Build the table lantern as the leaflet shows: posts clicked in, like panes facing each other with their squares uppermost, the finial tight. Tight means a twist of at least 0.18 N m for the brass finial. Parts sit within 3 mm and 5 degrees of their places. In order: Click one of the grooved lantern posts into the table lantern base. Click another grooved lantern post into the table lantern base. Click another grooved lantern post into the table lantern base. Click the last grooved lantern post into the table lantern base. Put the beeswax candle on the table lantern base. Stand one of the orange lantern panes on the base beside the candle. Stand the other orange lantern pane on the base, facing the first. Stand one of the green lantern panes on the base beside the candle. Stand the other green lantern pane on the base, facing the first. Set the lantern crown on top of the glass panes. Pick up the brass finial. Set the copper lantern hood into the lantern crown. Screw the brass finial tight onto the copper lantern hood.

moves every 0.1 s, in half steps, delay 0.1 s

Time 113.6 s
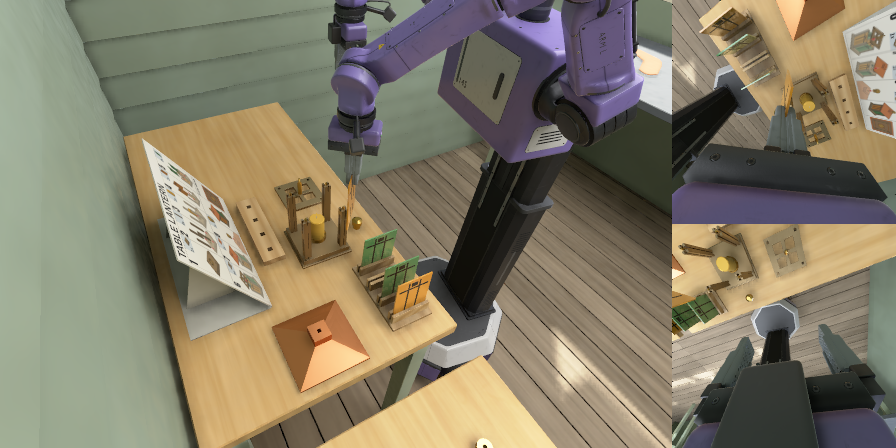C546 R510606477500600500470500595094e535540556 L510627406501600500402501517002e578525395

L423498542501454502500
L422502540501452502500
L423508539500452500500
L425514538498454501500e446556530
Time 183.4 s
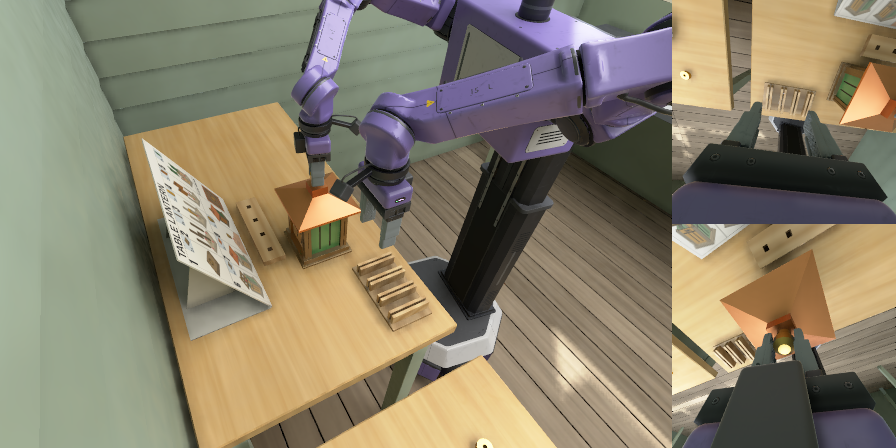C546 R492644427500600500491500600029e515561503 L522628370500600500457500590060e597539353

R501502502500644500500
R501502502500646500500
R501502502500646500500e505492493
R501502502500646500500
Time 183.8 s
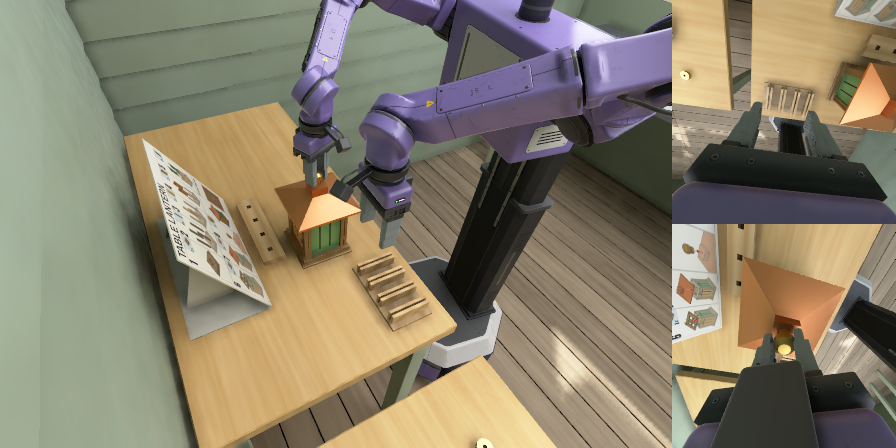C546 R492644427500600500571500570029e516560502 L522628370500600500457500590060e597539353

R501502502500646500500
R501502502500646500500
R501502502500646500500e507488492
R501502502500646500500
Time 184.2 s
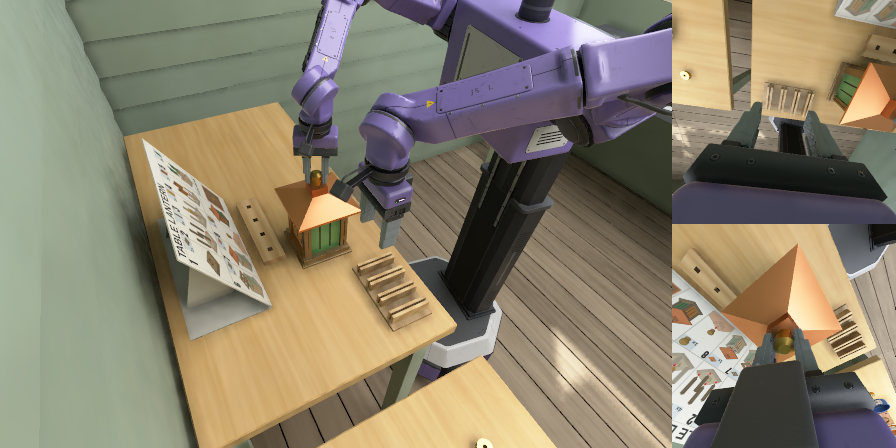C546 R492644427500600500599500490029e517558501 L522628370500600500457500590060e597539353

R501502502499646498500
R501502502499646498500e509488491
R501502502499646498500
R501502502502644499500
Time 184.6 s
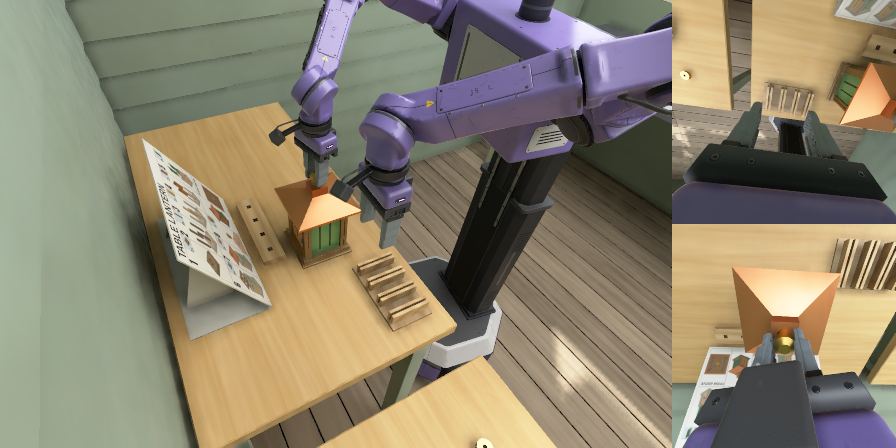C546 R492645427500600500555500416029e518556500 L522628370500600500457500590060e597539353

R501502502502644499500
R501502502502646499500
R503502501502646499500e515484485
R503502501502646499500
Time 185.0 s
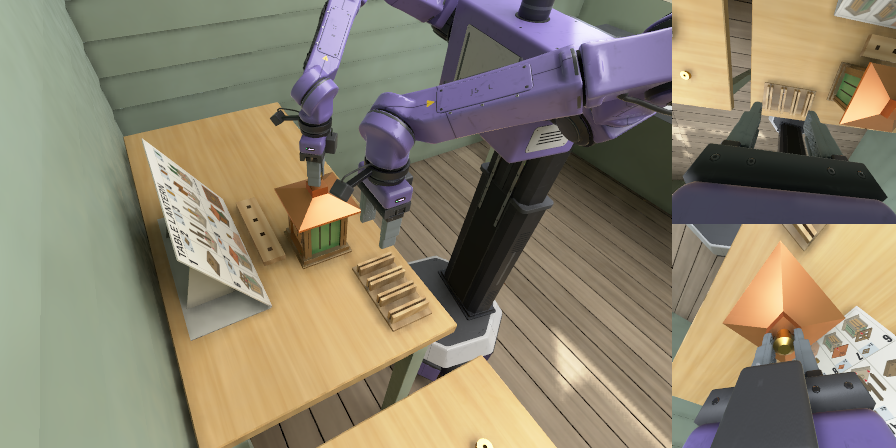C546 R492645427500600500470500405029e520554498 L522628370500600500457500590060e597539353

R503502501502646499500
R503502501502646499500
R501500502502646499500e519484481
R501500502501644497500
